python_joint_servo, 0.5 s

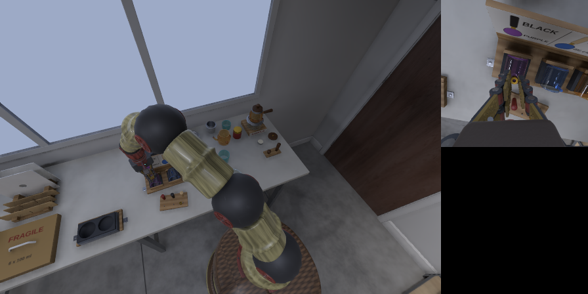R joints -29 39 18 83 0 41 16, 602 319 951, 0 -1 -100, 23 -97 1, 13. Torso joints 324. Base. Camera 47 166 1807, 55 -25 -80, -41 -91 1
arm.servo_j([-0.510, 0.675, 0.308, 1.450, -0.007, 0.708, 0.281])
arm.gripper.move(0.013)
torso.move(0.324)
base.move(0.000, 0.000, 0.000)

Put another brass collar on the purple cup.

arm.servo_j([-0.508, 0.687, 0.316, 1.448, 0.000, 0.686, 0.273])
arm.gripper.move(0.009)
